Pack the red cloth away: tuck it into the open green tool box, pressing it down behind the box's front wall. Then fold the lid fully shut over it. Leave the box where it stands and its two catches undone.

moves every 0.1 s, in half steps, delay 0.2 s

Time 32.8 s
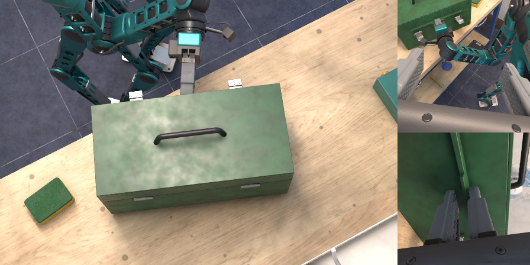C572 R478835381493521402502402479020e424869437 L488754487468554422413516547094e515787567

R501448542519500499500e570480510
R498428530527500498519e602464516
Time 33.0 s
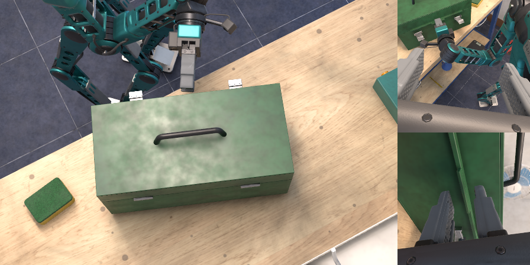C572 R479831387494523403502403476037e428868437 L488754487468554422413516547094e515787567

R498426522529500498500e606454522
R498438518525500499506e590450537
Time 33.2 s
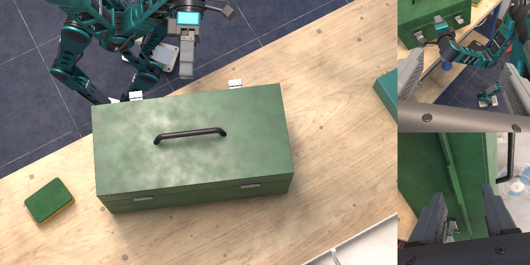C572 R479826390494530405502405469050e432867438 L488754487468554422413516547094e515787567

R500456513517500500500e564458534
R499474509509502501500
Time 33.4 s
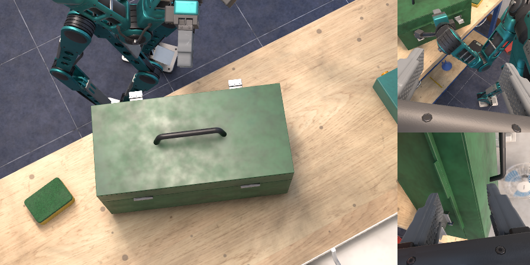C572 R478817393494543410501410457060e449859442 L488754487468554422413516547094e515787567

R499488503504502500500
hold
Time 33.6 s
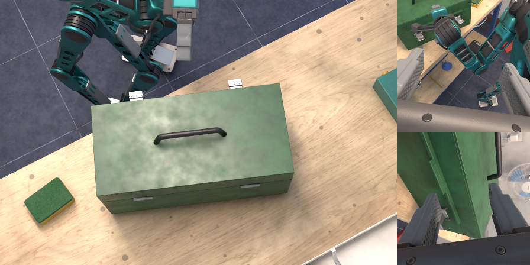C572 R478813394494546412501411453060e453856445 L488754487468554422413516547094e515787567

hold
hold
